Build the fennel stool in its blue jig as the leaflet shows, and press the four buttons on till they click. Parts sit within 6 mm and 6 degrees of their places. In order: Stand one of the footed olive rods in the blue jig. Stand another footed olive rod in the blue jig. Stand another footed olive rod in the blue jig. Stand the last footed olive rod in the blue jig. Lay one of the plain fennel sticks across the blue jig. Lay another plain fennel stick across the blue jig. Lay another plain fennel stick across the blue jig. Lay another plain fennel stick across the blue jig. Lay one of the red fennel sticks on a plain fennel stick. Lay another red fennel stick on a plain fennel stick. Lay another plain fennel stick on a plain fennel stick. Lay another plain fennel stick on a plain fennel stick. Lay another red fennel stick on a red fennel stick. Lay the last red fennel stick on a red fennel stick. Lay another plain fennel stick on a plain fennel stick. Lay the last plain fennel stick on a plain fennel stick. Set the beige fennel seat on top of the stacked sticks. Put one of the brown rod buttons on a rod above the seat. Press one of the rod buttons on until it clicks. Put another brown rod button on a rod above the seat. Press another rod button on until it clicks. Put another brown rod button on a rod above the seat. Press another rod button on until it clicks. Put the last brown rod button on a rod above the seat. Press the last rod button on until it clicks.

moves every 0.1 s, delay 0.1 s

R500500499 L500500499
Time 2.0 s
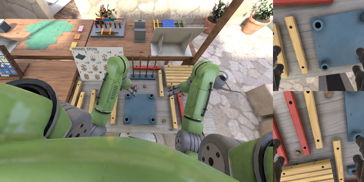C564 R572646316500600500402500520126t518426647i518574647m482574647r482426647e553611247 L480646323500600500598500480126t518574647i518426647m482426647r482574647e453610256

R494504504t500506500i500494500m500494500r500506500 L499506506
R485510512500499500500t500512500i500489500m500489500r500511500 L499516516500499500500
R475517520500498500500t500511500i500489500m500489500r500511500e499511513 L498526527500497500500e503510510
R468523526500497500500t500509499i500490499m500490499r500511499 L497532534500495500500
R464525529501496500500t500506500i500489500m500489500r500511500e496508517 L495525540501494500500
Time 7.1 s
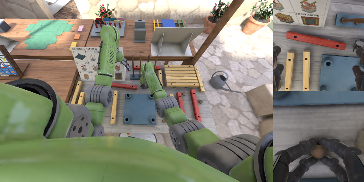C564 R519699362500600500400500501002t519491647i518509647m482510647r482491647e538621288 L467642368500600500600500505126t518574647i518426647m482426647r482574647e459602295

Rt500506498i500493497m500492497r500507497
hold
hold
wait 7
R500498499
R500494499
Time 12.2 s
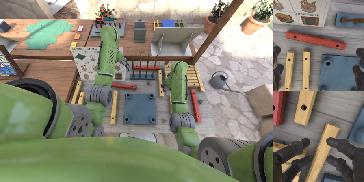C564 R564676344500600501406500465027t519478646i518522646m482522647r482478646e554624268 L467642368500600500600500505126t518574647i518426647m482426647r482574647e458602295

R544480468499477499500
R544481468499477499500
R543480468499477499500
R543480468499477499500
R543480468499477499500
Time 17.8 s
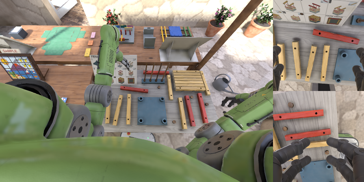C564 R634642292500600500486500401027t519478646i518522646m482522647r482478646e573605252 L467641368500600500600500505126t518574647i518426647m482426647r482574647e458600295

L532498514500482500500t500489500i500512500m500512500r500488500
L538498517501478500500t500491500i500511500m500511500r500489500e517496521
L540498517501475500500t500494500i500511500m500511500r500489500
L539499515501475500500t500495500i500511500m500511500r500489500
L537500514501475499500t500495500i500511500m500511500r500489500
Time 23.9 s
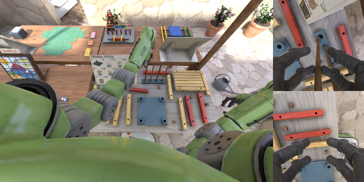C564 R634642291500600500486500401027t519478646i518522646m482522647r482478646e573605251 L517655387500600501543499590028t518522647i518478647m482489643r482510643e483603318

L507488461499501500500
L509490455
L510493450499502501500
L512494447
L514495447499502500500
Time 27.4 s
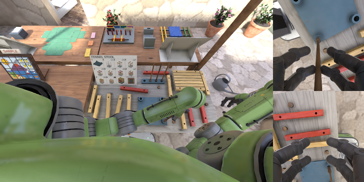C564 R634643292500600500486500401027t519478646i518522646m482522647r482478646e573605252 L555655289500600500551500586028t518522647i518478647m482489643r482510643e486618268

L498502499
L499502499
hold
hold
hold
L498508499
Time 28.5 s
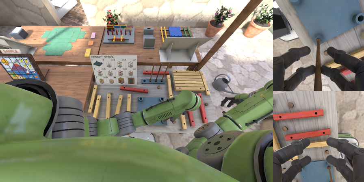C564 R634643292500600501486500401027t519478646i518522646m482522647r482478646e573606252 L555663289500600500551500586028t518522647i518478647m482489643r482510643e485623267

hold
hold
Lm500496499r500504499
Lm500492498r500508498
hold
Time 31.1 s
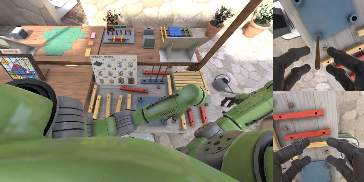C564 R634643292500600501486501401027t519478646i518522646m482522647r482478646e573606252 L555648290501600500551499586028t518522647i518478647m482478647r482522647e485615268

L469500525500499501500
L461505532500497501500
L457507535500497500500
L457507536500497500500
L457508535500497501500
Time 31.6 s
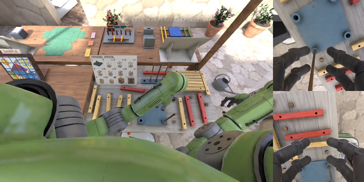C564 R634643292500600501486500401027t519478646i518522646m482522647r482478646e573606252 L537649305501600500548500588028t518522647i518478647m482478646r482522646e475613269

L458508535501496501500
L457508535501496501500
L457507534501496501500
L455507533501496501500
L454507532500496500500
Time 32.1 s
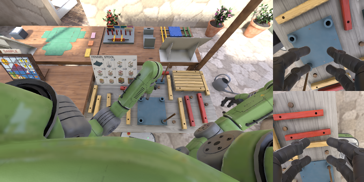C564 R634643292500600501486501401027t519478646i518522646m482522647r482478646e573606252 L515653323501600500542500591028t518522647i518478647m482478646r482522646e466615270

L453507531500496500500
L452506529501496501500
L451505526501495501500
L450504524501495501500
L448503521501495501500
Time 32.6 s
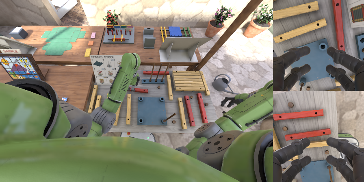C564 R634643292500600501486501401027t519478646i518522646m482522647r482478646e573606252 L493656338501600499536500593028t518522647i518478647m482478646r482522646e461616272

L447503519501496501500
L446502515500495501500
L445501512500495501500
L444499508501495501500
L444498506501496501500
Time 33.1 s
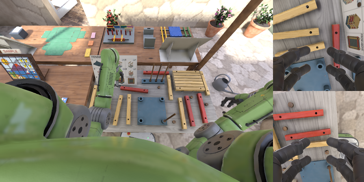C564 R634643292500600501486501401027t519478646i518522646m482522647r482478646e573606252 L466657347501600499527501596028t518522647i518478647m482478646r482522646e456616274

L444498502500496501500
L444497500500495501500
L444496496500495501500
L445495492500495501500
L446493486500496501500
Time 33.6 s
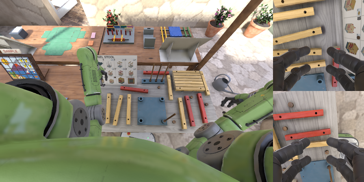C564 R634643292500600501486501401027t519478646i518522646m482522647r482478646e573606252 L434656348501600500519500598028t518522647i518478647m482478646r482522646e450614275

L448491481500496501500
L450490476500496500500
L452489474500496501500e491495495
L452489473500496501500e490498497
L452489473500496501500e488496499
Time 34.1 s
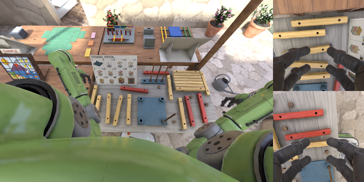C564 R634643292500600501486501401027t519478646i518522646m482522647r482478646e573606252 L408651337501600500511500599028t518522647i518478647m482478646r482522646e445610273

L452489473500496501500e486495501
L452489473499497501500e484495502
L453490472499497500500e482493502
L455489473500497500500
L463491478500498501500
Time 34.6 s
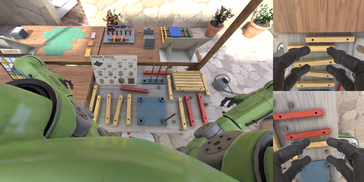C564 R634643292500600501486500401027t519478646i518522646m482522647r482478646e574606252 L383646323501600500505500600028t518522647i518478647m482478646r482522646e437608273

L473493484
L486496491
hold
hold
hold
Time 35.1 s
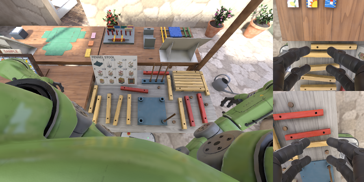C564 R634643292500600500486500401027t519478646i518522646m482522647r482478646e574606252 L374644317501600500504500600028t518522647i518478647m482478646r482522646e432605274

L500499499500499500500
hold
L500500499 B500494503
B502483508
B503470514
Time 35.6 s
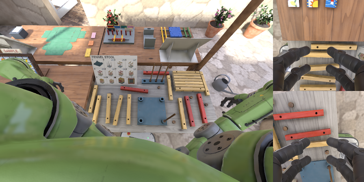C564 R635643292500600500486500401027t519478646i518522646m482522647r482478646e574606252 L374644318501600500503500600028t518522647i518478647m482478646r482522646e433605274

B505460519
B506451523
B507444526
B506441528
B507442528
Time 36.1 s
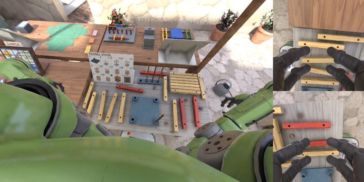C564 R635644292500600501486501401027t519478646i518522646m482522647r482478646e571606252 L374644318500600500503500600028t518522647i518478647m482478646r482522646e430606275

B507445526
B506450523
B504458520
B503468515
B502480510
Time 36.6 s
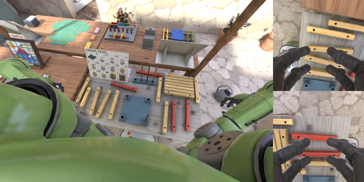C564 R634644292500600500486500401027t519478646i518522646m482522647r482478646e571606252 L373644318500600500503500600028t518522647i518478647m482478646r482522646e429606275

hold
hold
hold
hold
L502498499
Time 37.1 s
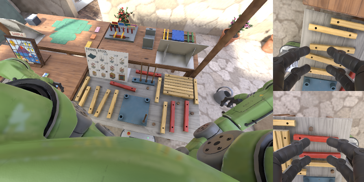C564 R635643292500600500486501401027t519478646i518522646m482522647r482478646e574606252 L374645318501600500503500600028t518522647i518478647m482478646r482522646e433606274

hold
hold
hold
hold
hold
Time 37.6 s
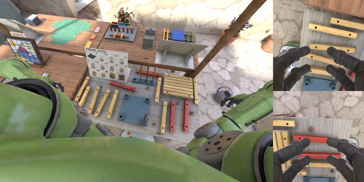C564 R634644292500600500486500401027t519478646i518522646m482522647r482478646e573606252 L373644318500600500503500600028t518522647i518478647m482478646r482522646e431606274

R489500510
R480502522
R472504532
R467504538500501500500
R464504541
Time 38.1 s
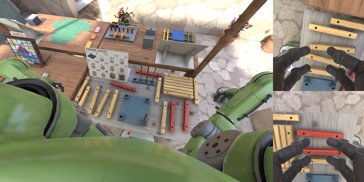C564 R628644300500600500486500401027t519478646i518522646m482522647r482478646e571608254 L374644318500600500503500600028t518522647i518478647m482478646r482522646e432606274

R464504541e493503514
R464503541501501501500e493499516
R463503540e493498517
R462502539e493497518
R462501538501501500500e492495519
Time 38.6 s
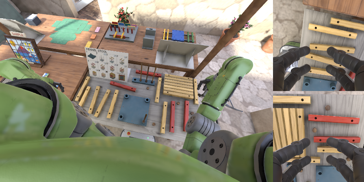C564 R606647324500600500484500401027t519478646i518522646m482522647r482478646e568609262 L374644318500600500503500600028t518522647i518478647m482478646r482522646e432606274

R461500538e492494520
R460500538e492497523
R460500537501501501500e492498524
R460499537
R460497537
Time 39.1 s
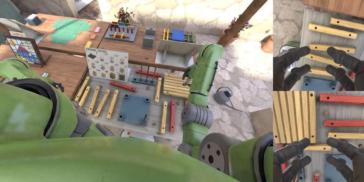C564 R586647345500600499482499402027t519478646i518522646m482522647r482478646e563606273 L374644317500600500503500600028t518522647i518478647m482478646r482522646e432606274

R460497537
R461497537501501501500
R461496537
R461495537501501500500
R462495537
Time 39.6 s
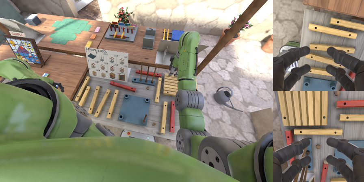C564 R564646365500600499481499402027t519478646i518522646m482522647r482478646e557603289 L374644317500600500503500600028t518522647i518478647m482478646r482522646e432606273

R462495537
R463496536502501501500
R471499529
R480502520
R491502509
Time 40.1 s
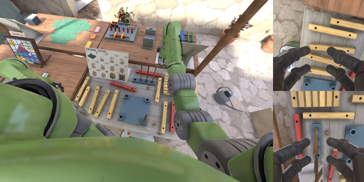C564 R546645382500600499480499402027t519478646i518522646m482522647r482478646e549595305 L374644317501600500503500600028t518522647i518478647m482478646r482522646e433606273

hold
hold
hold
hold
hold
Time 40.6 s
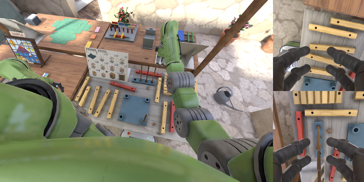C564 R544646384500600500480500402027t519478646i518522646m482522647r482478646e548594308 L374644317501600500503500600028t518522647i518478647m482478646r482522646e432605273

hold
hold
R502500498
hold
hold
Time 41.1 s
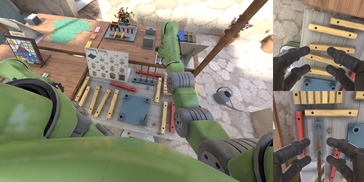C564 R545646384500600500480500402027t519478646i518522646m482522647r482478646e548594307 L374644317501600500503500600028t518522647i518478647m482478646r482522646e433605273

hold
R501512499
R502526499
R502539498
R501541499
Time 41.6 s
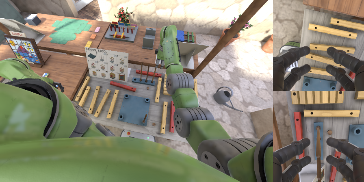C564 R545653384500600500480500402027t519478646i518522646m482522647r482478646e548597307 L374644317501600500503500600028t518522647i518478647m482478646r482522646e432606273

R501535498
R501523499
R501512498
hold
hold
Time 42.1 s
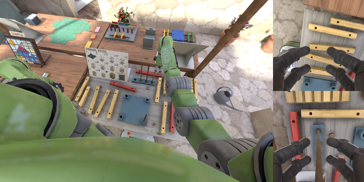C564 R545667384500600500480500402027t519478646i518522646m482522647r482478646e548602307 L374644317501600500503500600028t518522647i518478647m482478646r482522646e432605273

hold
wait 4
R500498498m500497500r500502500
Rm500496499r500504499
Rm500496499r500504499
Rm500496499r500504499
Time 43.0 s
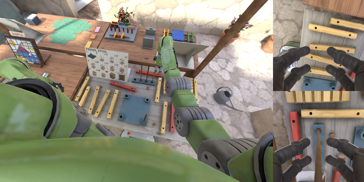C564 R545667384500600500480500402027t519478646i518522646m482520646r482479646e548602306 L374644317501600500503500600028t518522647i518478647m482478646r482522646e432605273

Rm500496499r500504499
Rm500496498r500504498
Rm500496498r500504498
R501499499m500496498r500504498
Rm500496498r500504498
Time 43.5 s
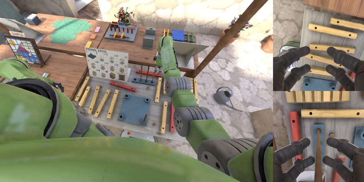C564 R545667384500600500480500402027t519478646i518522646m482514644r482485644e548602306 L374644317501600500503500600028t518522647i518478647m482478646r482522646e432605273

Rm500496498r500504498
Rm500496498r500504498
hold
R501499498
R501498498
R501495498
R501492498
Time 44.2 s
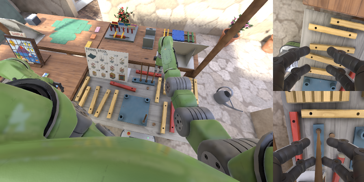C564 R545666384500600500480500402027t519478646i518522646m482512642r482488642e548602306 L374644317501600500503500600028t518522647i518478647m482478646r482522646e432605273

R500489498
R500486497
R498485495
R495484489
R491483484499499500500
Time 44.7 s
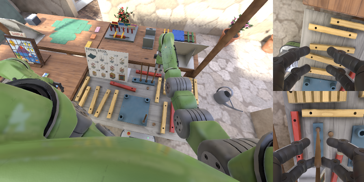C564 R544661383500600501480500402027t519478646i518522646m482509641r482491641e548602306 L374644317501600500503500600028t518522647i518478647m482478646r482522646e432605273

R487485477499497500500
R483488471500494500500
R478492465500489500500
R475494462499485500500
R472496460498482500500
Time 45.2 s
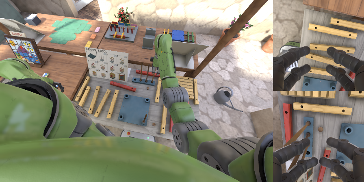C564 R535654369500600501492501400027t519478646i518522646m482509641r482491641e545607295 L374644317501600500503500600028t518522647i518478647m482478646r482522646e432605273

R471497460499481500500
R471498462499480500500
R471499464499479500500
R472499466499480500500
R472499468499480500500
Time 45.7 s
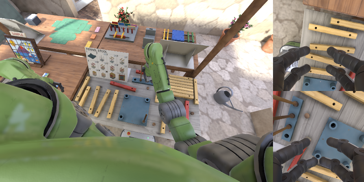C564 R520653351500600501527501404027t519478646i518522646m482509641r482491641e540611280 L374644317501600500503500600028t518522647i518478647m482478646r482522646e432605274

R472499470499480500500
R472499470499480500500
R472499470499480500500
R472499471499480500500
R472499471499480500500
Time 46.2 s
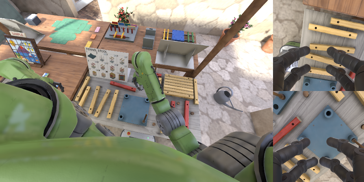C564 R505652335500600501559500419027t519478646i518522646m482509641r482491641e537612269 L374644317501600500503500600028t518522647i518478647m482478646r482522646e433606274

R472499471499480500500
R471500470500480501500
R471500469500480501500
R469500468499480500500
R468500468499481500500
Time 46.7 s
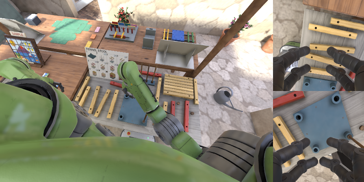C564 R489652320500600501584500446027t519478646i518522646m482509641r482491641e534612261 L374644318501600500503500600028t518522647i518478647m482478646r482522646e433606274

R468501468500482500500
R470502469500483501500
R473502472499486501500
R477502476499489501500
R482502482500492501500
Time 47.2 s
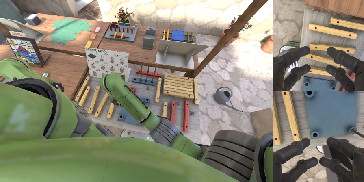C564 R473653305501600500596499473027t519478646i518522646m482509641r482491641e530611257 L374644318501600500503500600028t518522647i518478647m482478646r482522646e433606274

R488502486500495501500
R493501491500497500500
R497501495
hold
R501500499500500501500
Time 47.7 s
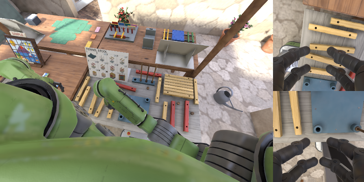C564 R468654300501600500598499480027t519478646i518522646m482509641r482491641e527612255 L374644318501600500503500600028t518522647i518478647m482478646r482522646e433606274

R501499499
hold
R502499500m500513505r500487505
R510498510500503500500
R519497521500506500500m500511504r500489504
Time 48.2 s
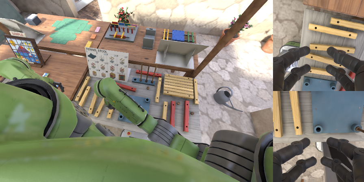C564 R468654301500600500598500480027t519478646i518522646m482514644r482485644e528612255 L374644318501600500503500600028t518522647i518478647m482478646r482522646e433606274

R528496531500510500500
R534495538500514500500
R536495541500516500500
R536495541500517500500
R536495541501518499500
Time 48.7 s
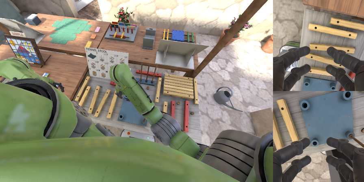C564 R484652319499600499591500459027t519478646i518522646m482522646r482478646e531611261 L374644318501600500503500600028t518522647i518478647m482478646r482522646e433606274

R536494541501520499500
R536495540501520499500
R536494540501520500500
R536494540501520500500
R537494540500521500500
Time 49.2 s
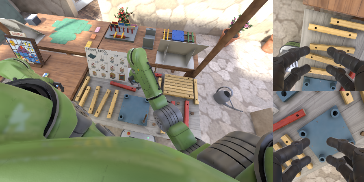C564 R502650341499600499571500429027t519478646i518522646m482522646r482478646e534608273 L374644317501600500503500600028t518522647i518478647m482478646r482522646e433606274

R537494539501520499500
R538494539501519499500
R538495538501518500500
R538495538501517500500
R538495537501516500500
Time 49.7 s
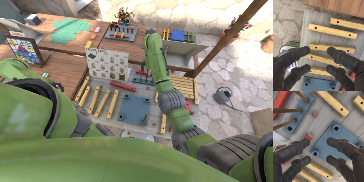C564 R522647362499600498542499409027t519478646i518522646m482522646r482478646e538604288 L374644317501600500503500600028t518522647i518478647m482478646r482522646e433606273

R538494538501514500500
R538496538502510500500
R536497536502506499500
R529500529
R521502520
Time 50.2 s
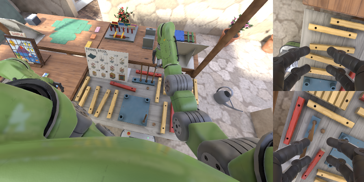C564 R541646382500600498524499403027t519478646i518522646m482522646r482478646e546595305 L374644317500600500503500600028t518522647i518478647m482478646r482522646e432606273

R511502509
hold
R499499498501500500500
hold
hold
